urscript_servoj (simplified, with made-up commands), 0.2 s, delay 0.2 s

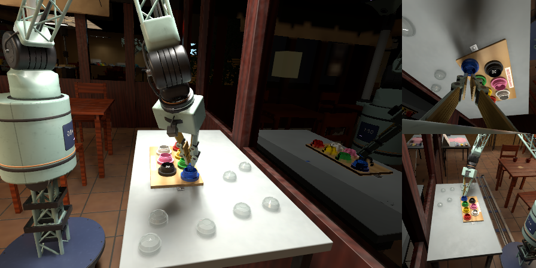R joints 47 48 109 47 41 37, 628 -405 73, 27 40 -87, -83 56 0, 9. Torso joints 220. Base. Camera 482 -1079 385, 24 92 -31, 97 -23 7
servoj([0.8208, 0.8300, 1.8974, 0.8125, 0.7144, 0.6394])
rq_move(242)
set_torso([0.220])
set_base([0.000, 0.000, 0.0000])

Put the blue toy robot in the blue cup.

servoj([0.8165, 0.8446, 1.8969, 0.8163, 0.6971, 0.6338])
rq_move(245)
set_base([0.000, 0.000, -0.0002])
